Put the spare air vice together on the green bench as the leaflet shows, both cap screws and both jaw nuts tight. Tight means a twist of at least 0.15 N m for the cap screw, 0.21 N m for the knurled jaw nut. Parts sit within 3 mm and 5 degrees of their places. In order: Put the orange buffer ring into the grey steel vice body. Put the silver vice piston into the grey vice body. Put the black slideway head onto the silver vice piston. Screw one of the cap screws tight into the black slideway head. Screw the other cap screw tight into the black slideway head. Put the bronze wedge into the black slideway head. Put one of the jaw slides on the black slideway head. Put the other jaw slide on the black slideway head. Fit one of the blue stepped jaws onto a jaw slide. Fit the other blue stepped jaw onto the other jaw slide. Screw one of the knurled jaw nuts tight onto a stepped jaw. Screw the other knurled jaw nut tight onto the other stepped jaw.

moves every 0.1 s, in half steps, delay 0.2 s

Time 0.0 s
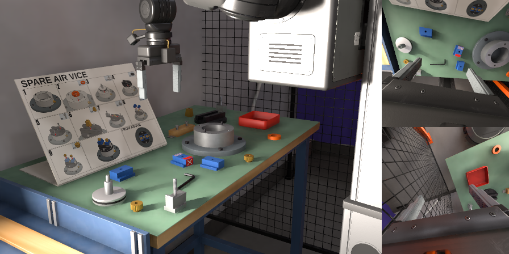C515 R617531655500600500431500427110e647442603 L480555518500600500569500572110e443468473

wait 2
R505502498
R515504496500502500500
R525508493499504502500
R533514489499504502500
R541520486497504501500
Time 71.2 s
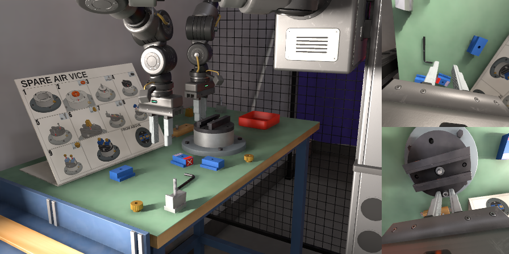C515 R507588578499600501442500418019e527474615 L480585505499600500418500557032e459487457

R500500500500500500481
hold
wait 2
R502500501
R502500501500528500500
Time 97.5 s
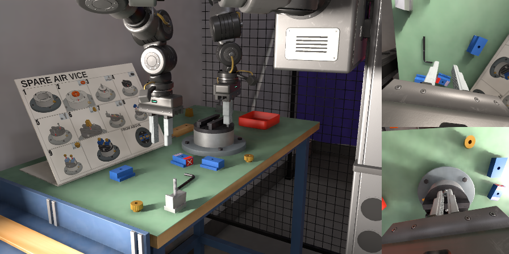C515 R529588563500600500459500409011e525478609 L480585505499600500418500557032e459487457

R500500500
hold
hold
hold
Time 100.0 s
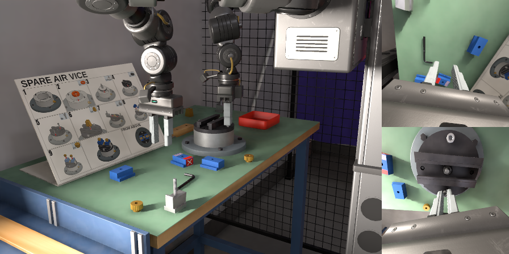C515 R529588563500600500538500592010e526489616 L480585505499600500418500557032e459487457

R499500502500618500500
R499500502500618500500
R499500502500616500500
R499500502500616500500
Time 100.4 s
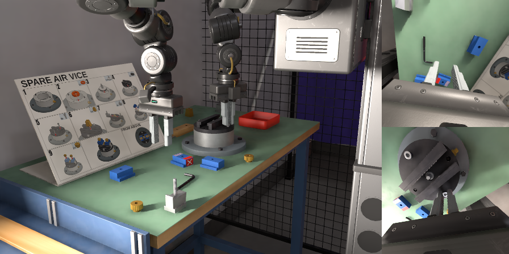C515 R529588563500600499593500538010e526492617 L480585505499600500418500557032e459487457

R499500502500618500500e498492495
R499500502500618500500e496480489
R499500502500618500500
R499500502500618500500
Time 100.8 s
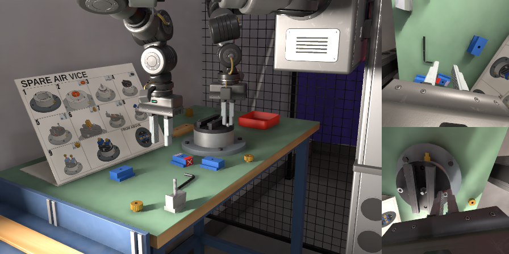C515 R529588563499600500592500462010e527494618 L480585505499600500418500557032e459487456

R499500502500610500500e501508503
R499500502500576500500
hold
hold
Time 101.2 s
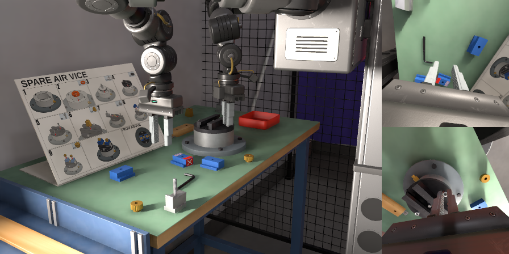C515 R529588563499600500541500409010e526493617 L480585505499600500418500557032e459487457

hold
R499500502500500500510
R499500502500500500509
hold
hold
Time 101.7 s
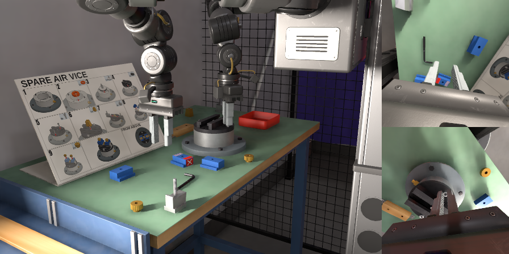C515 R529588563499600500534500406010e526493617 L480585505499600500418500557032e459487457

hold
hold
R501498498500492500500
R501498498500454500500
R500498500500412500500
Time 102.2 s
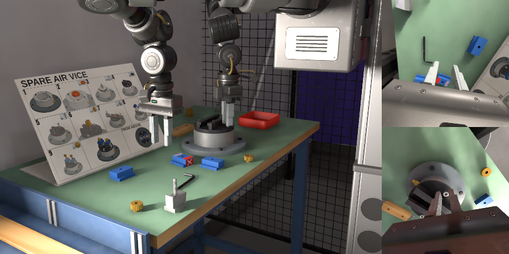C515 R529588563499600500534500406019e526493617 L480585505499600500418500557032e459487457

R502500501500386500500e496484494
R502500501500378500500
R502500501500378500500
R500498500500378500500
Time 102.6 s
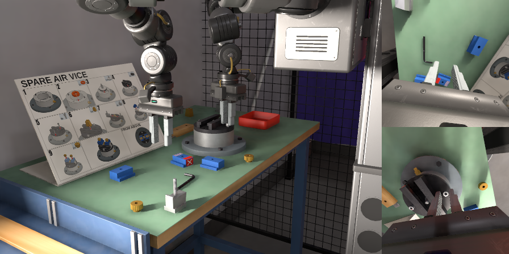C515 R529588563499600500574500432019e526492617 L480585505499600500418500557032e459487457

R500500500500378500500e497486492
R500500500500376500500
R500500500500378500500
R500502500500376500500
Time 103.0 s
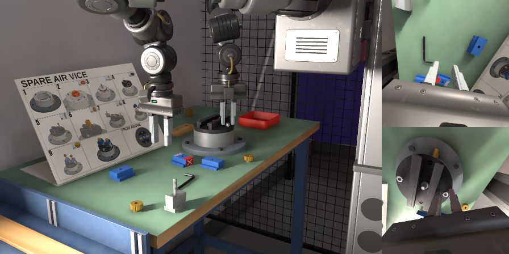C515 R529588563500600499600500507019e526489616 L480585505500600500418500557032e459487456

R500500500500378500500e497482488
R499500502500378500500
R502498501500378500500
R502498501500378500500
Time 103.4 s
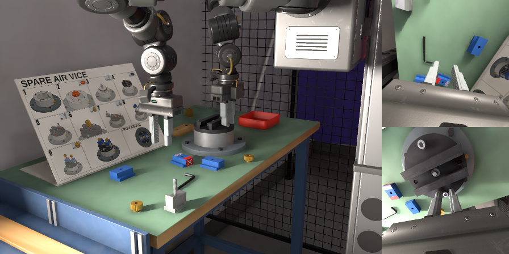C515 R529588563500600500570500571019e525487614 L480585505499600500418500557032e459487457

R503500499500378500500
R500500500500378500500e498484490
R500500500500378500500
R500500500498378499500
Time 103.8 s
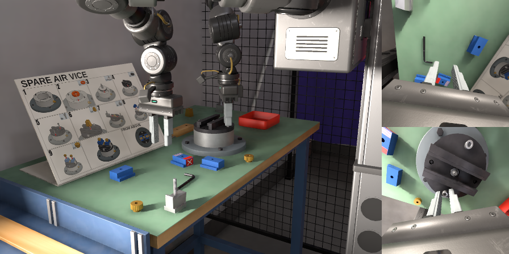C515 R529588563500600500486500599019e525484613 L480585505499600500418500557032e459487457

R500500500498378499500e500484496
R500500500500380500500
R500498500500378500500
R501498498500376500500
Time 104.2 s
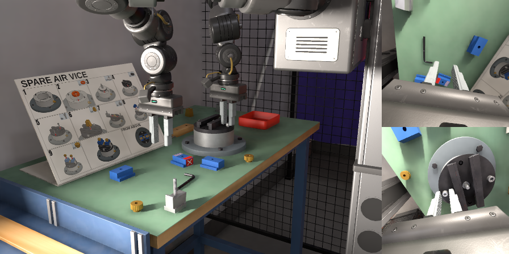C515 R529588563501600500419500558019e525481611 L480585505499600500418500557032e459487457

R500500500498376499500e501500503
R502500501500378500500e500506509
R501500503500378500500
R500500500500378500500
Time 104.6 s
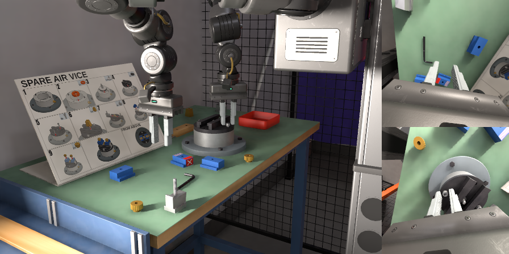C515 R529588563500600500402500480019e524479609 L480585505499600500418500557032e459487457

R500500500500378500500
R500500500500386500500
R500500500500422500500
R500500500500466500500
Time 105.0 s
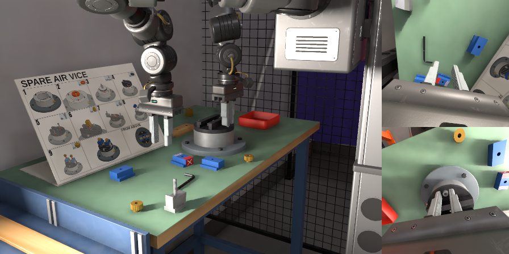C515 R529588563500600500446500416019e524479609 L480585505499600500418500557032e459487457

hold
hold
hold
R500500500500500500481
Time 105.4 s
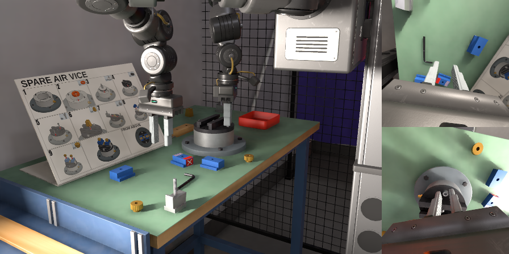C515 R529588563500600500479500402019e524479609 L480585505499600500418500557032e459487457

hold
hold
hold
R502500501500524500500e500498500
R502500501500568500500
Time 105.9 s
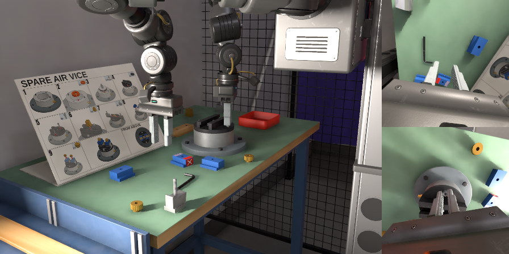C515 R529588563500600500479500402012e524479609 L480585505499600500418500557032e459487457

R502500501500604500500
R502500501500620500500
R502500501500622500500e501514507
R500500500500622500500
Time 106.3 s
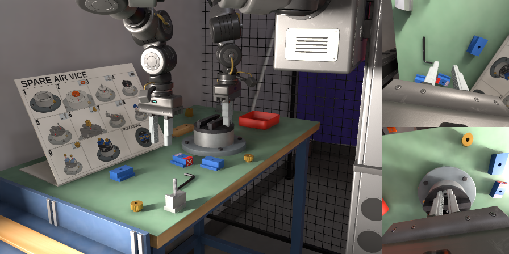C515 R529588563500600500453500412012e524479609 L480585505500600500418500557032e459487457

R500500500500622500500
R500500500500624500500e501512512
R500500500500622500500
R500500500500622500500
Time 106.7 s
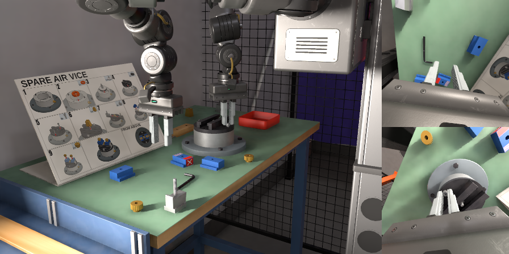C515 R529588563500600500401500483012e525482611 L480585505499600500418500557032e459487456

R500500500500622500500e502512510
R498500499500622500500
R498500499500622500500
R498500499500622500500
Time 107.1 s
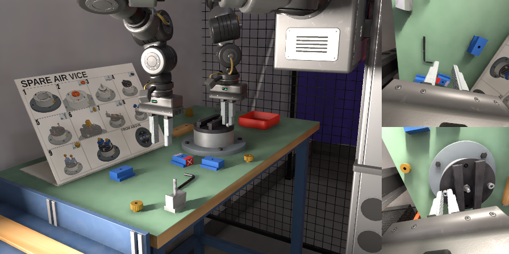C515 R529588563500600500420500561012e525485613 L480585505499600500418500557032e459487457

R497500501500624500500e503510508
R497500501500622500500
R497500501502622501500
R497500501502622501500
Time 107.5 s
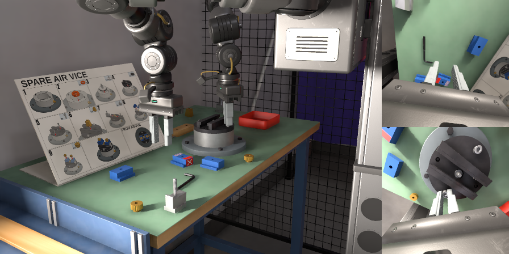C515 R529588563501600500490500599012e526488615 L480585505499600500418500557032e459487457

R497500501502622501500
R497500501502622501500e500508504
R499500502502624501500
R498500504502622501500
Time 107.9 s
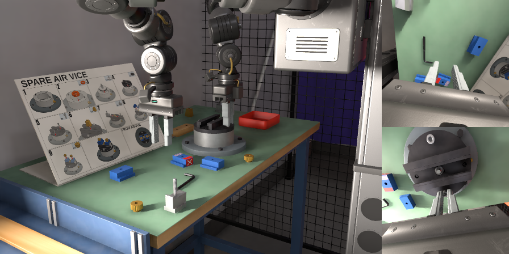C515 R529588562501600500565500576012e526491616 L480585505499600500418500557032e459487456

R498500504500624500500
R498500504500622500500e502510501
R499500502500622500500e499496497
R499500502502622501500e496482489 Le502500501
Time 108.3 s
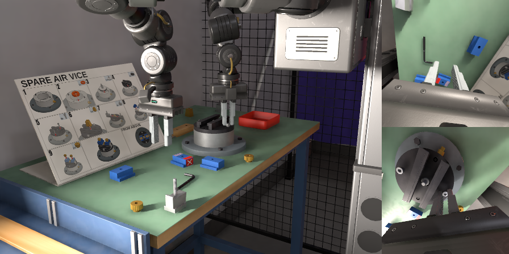C515 R529588562500600499600500504012e526493617 L480585505499600500418500557032e459487457

R499500502500624500500
R501500503500622500500e500500500
R501500503500598500500
R501500503501554498500
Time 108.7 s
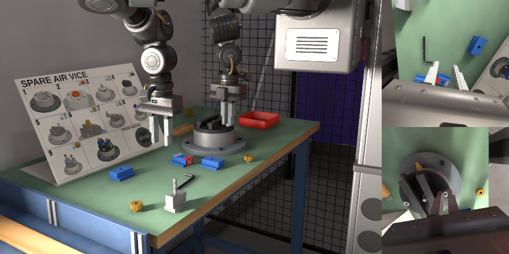C515 R529588562500600500571500430012e526492617 L480585505499600500418500557032e459487457

hold
hold
R501500503500500500500
hold
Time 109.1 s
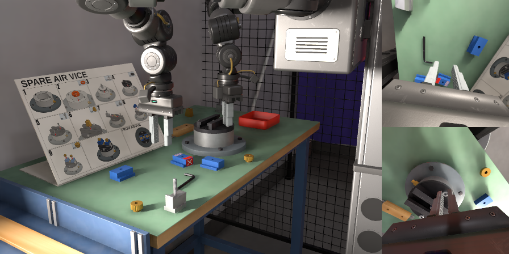C515 R529588563500600500534500406012e526493617 L480585505499600500418500557032e459487457

hold
R501500503500498500510
R501500503500498500507
hold
R500500500500500500500
R501500498500492500500
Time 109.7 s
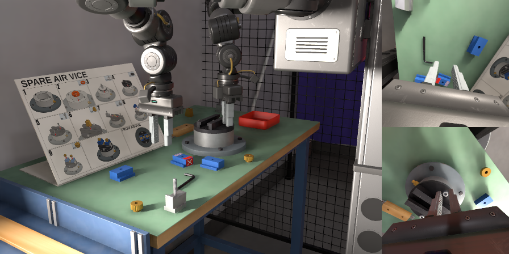C515 R529588563500600500534500406022e526493617 L480585505499600500418500557032e459487457

R501500498500454500500
R500500500500412500500
R500500500500386500500e496484494
R500500500500378500500
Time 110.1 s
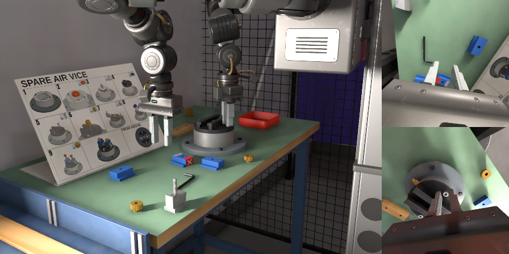C515 R529589563500600500543500410019e526493617 L480585505499600500418500557032e459487457

R500498500500376500500
R500498500500376500500
R500500500500378500500e497482492
R502500501500378500500
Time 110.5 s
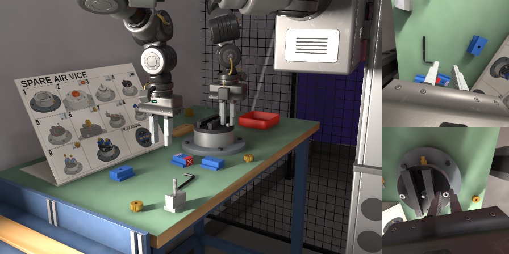C515 R529588563500600500594500467019e526490616 L480585505499600500418500557032e459487457

R500500500500378500500
R500500500500376500500
R500500500500376500500
R502500501500378500500e498484495
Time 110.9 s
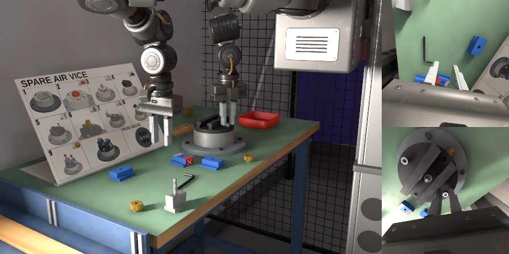C515 R529588563500600500589500546019e525488615 L480585505499600500418500557032e459487457

R502500501500378500500
R500498500500378500500
R501500498498378499500e498480490
R500500500498378499500
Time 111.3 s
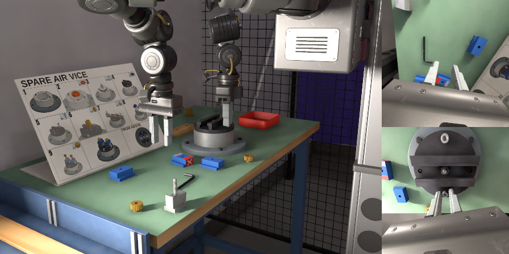C515 R529589563500600500527500596019e525485613 L480585505499600500418500557032e459487457

R499500502500376500500
R500500500500376500500
R500500500500378500500
R502500501500378500500
